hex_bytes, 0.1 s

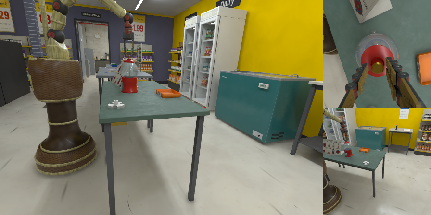R -280 -11 1461, 0 100 0, 99 0 14, 39. Base. Camera 1050, 1 29 96, 100 -4 0

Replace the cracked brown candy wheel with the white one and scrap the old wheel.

7FA8067FE8007FEAABB3F800800800
